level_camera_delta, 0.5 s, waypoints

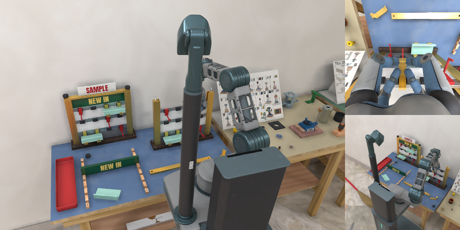R 132 842 1326, -2 100 7, -90 -4 43, 24, tips 0 -23 156, 23 0 156, 0 20 156, -19 0 156. Base. Camera 1096, 1 55 83, 100 -2 0

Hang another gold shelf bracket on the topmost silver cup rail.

R500512500504500501485t500512494i477496488m503487494r514496493 B500500500
